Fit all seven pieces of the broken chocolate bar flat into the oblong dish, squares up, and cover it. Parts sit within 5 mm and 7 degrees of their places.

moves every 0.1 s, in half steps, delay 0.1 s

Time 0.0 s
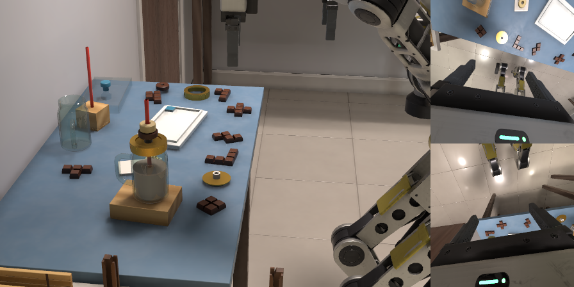C527 R568629653500600500493500400110e580586723 L510617581500600500507500600110e570578544

hold
B500500504
B500500515
B500500529
R500500498 B500500543
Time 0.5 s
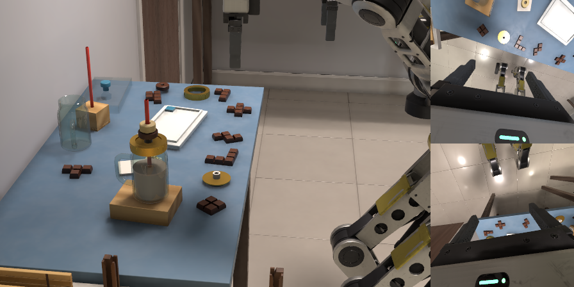C527 R567629650500600500497500400110e575586720 L512617576500600500502500600110e574578542

L502500496 B500500554
B500500563
B500500569
B500500572
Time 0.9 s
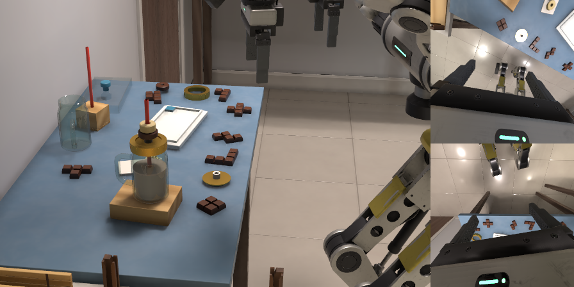C527 R563629637500600500516500401110e559586708 L524617553500600500484500599110e591578532

B500500571
L500500500 B500500568
B500500562
R500500500 B500500552
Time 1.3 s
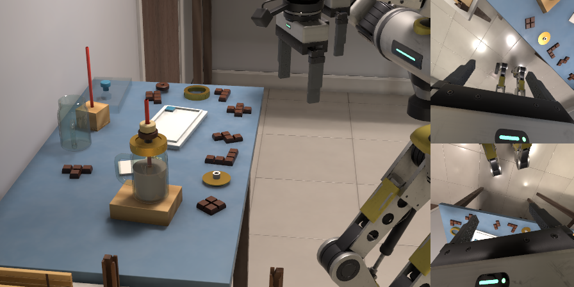C527 R563629622500600500536500407110e543586691 L541617532500600500464500593110e611578525

B500500541
L498500502 B500500528
B500500513
R500500502 L498500502 B506500500
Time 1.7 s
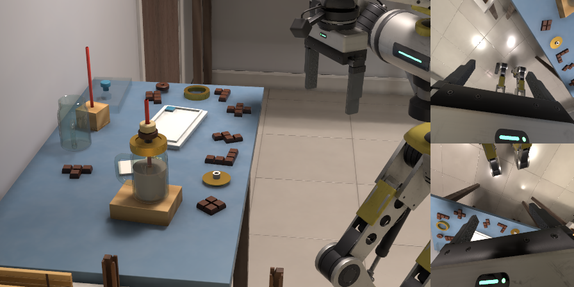C527 R563629616500600500544500410110e538586682 L550617524500600500455500589110e620578524

L498500502 B520500490
B535499483
B545499480
B546499480
